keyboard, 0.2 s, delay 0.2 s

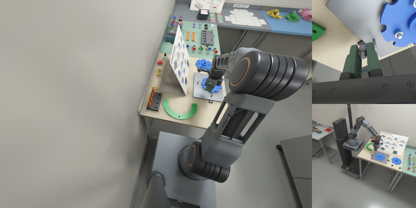R 347 546 430, 11 99 -9, 64 0 77, 14. Base. Head 12 60. Camera 641, 0 87 50, 100 0 0

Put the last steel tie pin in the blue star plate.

> d34 f12 w23 i1 q3 j3 x14
